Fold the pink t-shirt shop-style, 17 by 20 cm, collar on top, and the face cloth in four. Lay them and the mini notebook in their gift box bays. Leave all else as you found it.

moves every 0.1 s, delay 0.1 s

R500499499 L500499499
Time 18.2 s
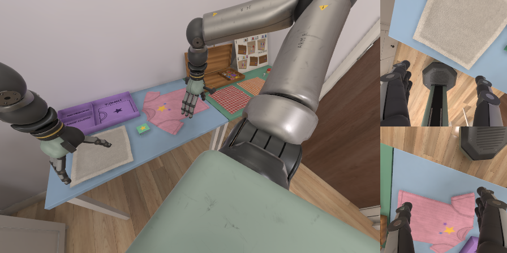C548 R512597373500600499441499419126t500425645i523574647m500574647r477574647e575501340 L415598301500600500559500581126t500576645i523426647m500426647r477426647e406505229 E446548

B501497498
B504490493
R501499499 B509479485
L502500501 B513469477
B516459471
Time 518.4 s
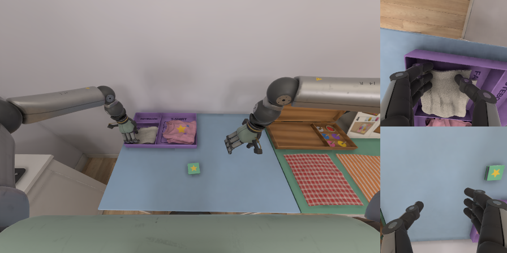C552 R562627321493600500401493487082t500449645i523549647m500549647r477549647e629532289 L420658356508600500495501600043t500532645i523470646m500471646r477470646e386551298 E500552

Lm500499501
Lr500501501
Lt500498500i500501500m500501501
Lt500495500i500505500m500505500r500504500
Lr500505500
Lt500495500m500506500
Lt500495500i500505500m500506500r500505500
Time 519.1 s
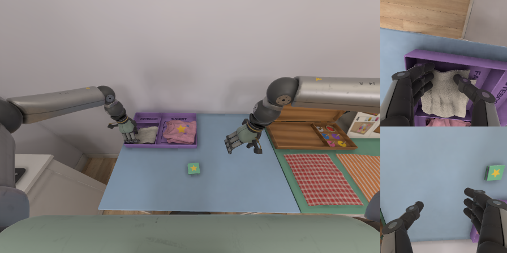C552 R562627321493600500401493487082t500449645i523549647m500549647r477549647e629532289 L420658356508600499495501600036t500528645i523475646m500474647r477471646e386551298 E500552

Lt500495500
Lt500495500i500504500m500506500r500505500
Lt500494500i500504500m500506500
Li500504500m500506499r500505500
Lt500494499i500504500m500506499
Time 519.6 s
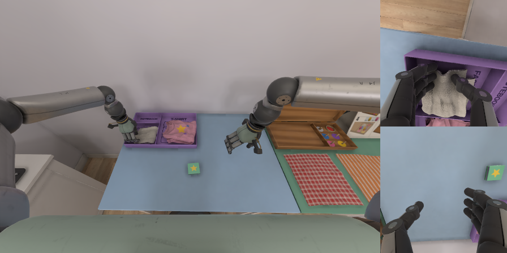C552 R562627321493600500401493487082t500449645i523549647m500549647r477549647e629532289 L420657356508600499495501600025t500523645i523480646m500480647r477475646e386551298 E500552

Lt500494499i500504500m500506499r500504500
Lt500494500i500504501r500504501
Li500504500m500505500r500504500
Lt500495500i500505500m500505500r500504500
Lt500494500i500506500m500505500r500505500
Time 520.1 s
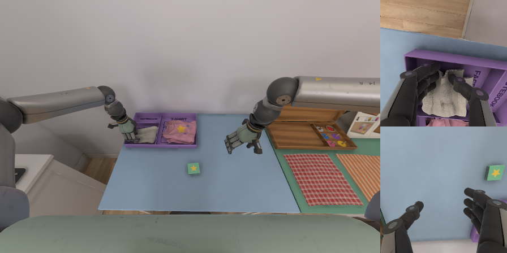C552 R562627321493600500401493487082t500449645i523549647m500549647r477549647e629532289 L420657356508600499495501600016t500518645i523486647m500484647r477479646e386551298 E500552

Lt500494499i500505500m500506499
Lt500494499i500505500m500507499r500505500
Lt500499499i500506500m500507499r500505500
Li500506500m500502499r500505500
Li500506500r500505500
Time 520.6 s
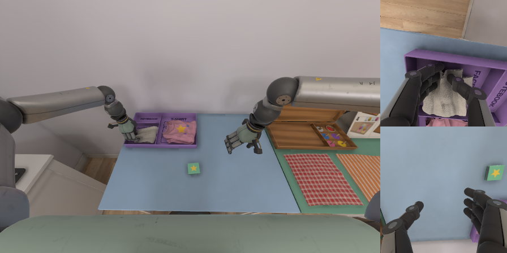C552 R562627321493600500401493487082t500449645i523549647m500549647r477549647e629532289 L420657356508600499495501600012t500516645i523493647m500486648r477482647e386551298 E500552

Li500506500r500506500
Lt500494498i500502499m500505499r500503499
Lt500484494i500506496m500510497r500508497
Lt500476488i500510494m500515494r500513495
Lt500475486i500510494m500516493r500514495
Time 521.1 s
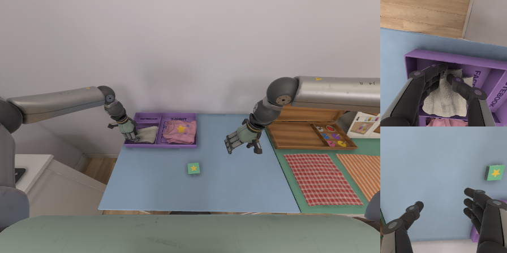C552 R562627321493600500401493487082t500449645i523549647m500549647r477549647e629532289 L420658356508600499495501600007t500511644i523502644m500486647r477486645e386551298 E500552

Lt500478488m500517493
hold
Li500501500
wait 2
L500498499500500503500
L500494499500500505500i500501500
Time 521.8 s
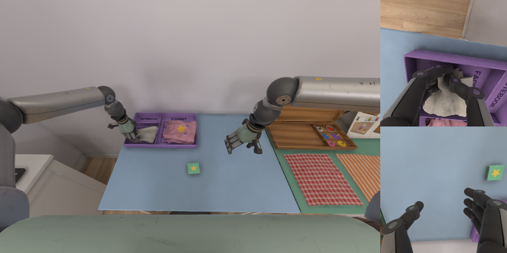C552 R562627321493600500401493487082t500449645i523549647m500549647r477549647e629532289 L420658356507600499495501600005t500508642i523508641m500486647r477489645e387551298 E500552

L501490499501500506500
L502486499501500507500
L503483499500500509500m500519493
L504482500500500510500r500508497
L505482500500500510500
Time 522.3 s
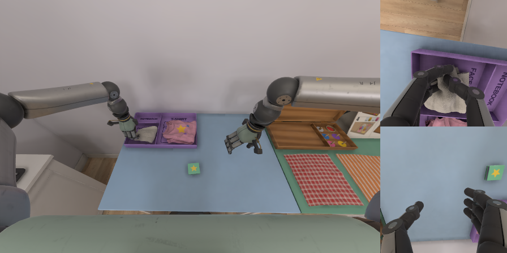C552 R562627321493600500401493487082t500449645i523549647m500549647r477549647e629532288 L421651356494600500495500600004t500507642i523509641m500485647r477490645e391547301 E500552

L505482500500501511500t500482490e519485514
L507483500500502511500e524482516
L508483501500501511500r500508497e528480517
L509485501500501510500i500501500e529482516
L509486501500501509500t500482490e528484514
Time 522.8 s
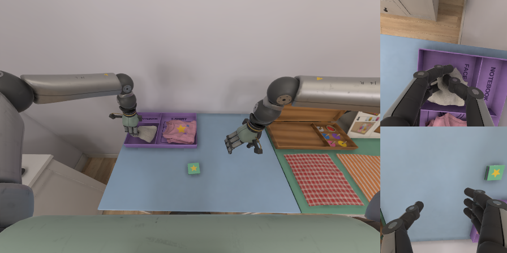C552 R562627321493600500401493487082t500449645i523549647m500549647r477549647e629532288 L424642357475597500496499600004t500506642i523509641m500485648r477490645e402537308 E500552

L507489500500501507500e522489510
L505492500500501505500r500509497e519491508
L502496499e512495505
L500498499500500501500m500521492
L499499499r500509496
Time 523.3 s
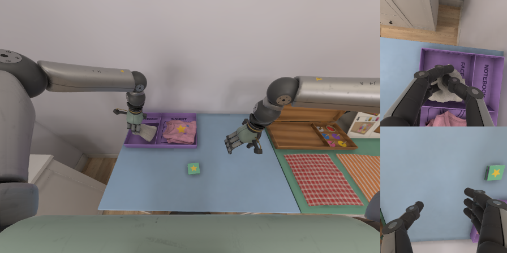C552 R562627321493600500401493487082t500449645i523549647m500549647r477549647e628532288 L427638357466594500498499600004t500506642i523510641m500485648r477490645e409532311 E500552

hold
Lt500482489
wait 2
L502496499500500502500
L504491499500500504500e517493506
L507486499500501507500e526484507
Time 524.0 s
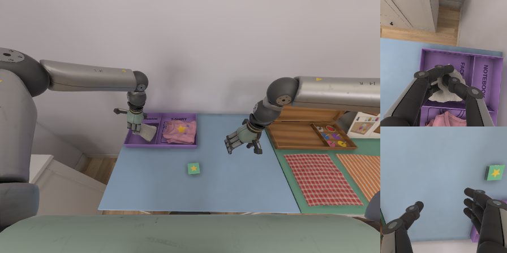C552 R562627321493600500401493487082t500449645i523549647m500549647r477549647e629532288 L427637357464593500498499600004t500506642i523510641m500485648r477491645e410532312 E500552

L508483499500501509500e533483508
L509481500500501510500e538483508
L508479500500501511500e540485507
L508478500500501511500e540484504
L507479499500500510500i500501500e539485502
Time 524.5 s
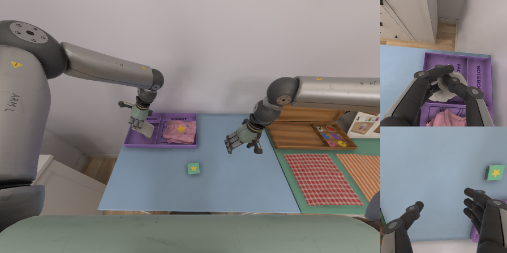C552 R562627321493600500401493487082t500449645i523549647m500549647r477549647e628532288 L431628358448586501500499600003t500506642i523510641m500485648r477491645e426523315 E500552

L505479500499500509500e536486500
L504481500499501508500e532488498
L503485500500501506500e526491498
L502489499500500504500e519494498
L500494499500500502500e511498499
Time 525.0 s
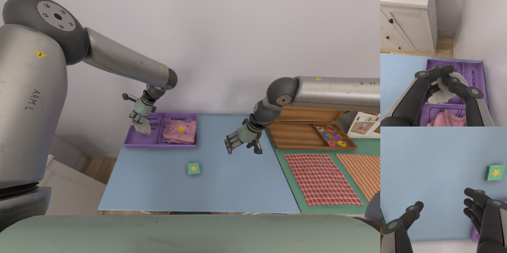C552 R561627321493600500401493487082t500449645i523549647m500549647r477549647e628532288 L434618358436577501501500600003t500506642i523511641m500485648r477491645e445514314 E500552

L499498499
hold
hold
hold
hold
